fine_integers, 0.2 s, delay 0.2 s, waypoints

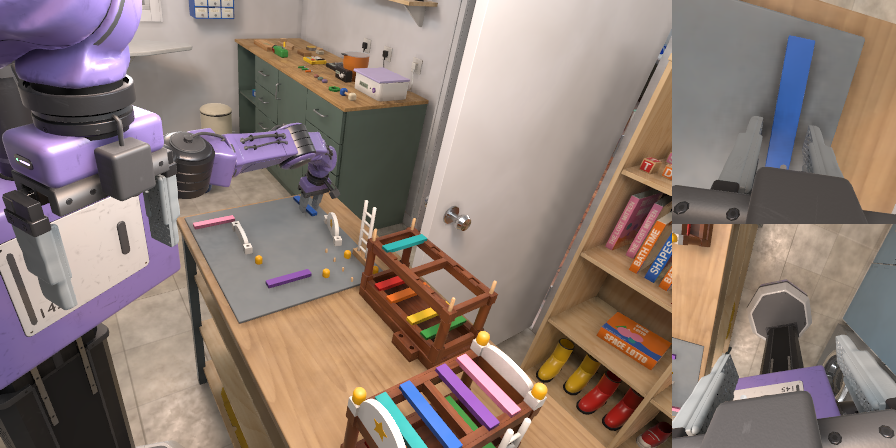R 348 -89 544, 0 0 -100, 0 -100 0, 94. L -11 843 26, -24 11 -97, 44 90 0, 40. Base. Camera 644 -273 793, -37 76 -54, 87 49 10
34751,-8935,54431,31415,-21,12,9400,-1072,84284,2555,-6497,-28081,-842,3981,0,0,0

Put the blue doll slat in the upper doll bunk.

34709,-8995,54385,31418,-19,10,9400,-1036,84275,2593,-6696,-28107,-822,1181,-7,1,1
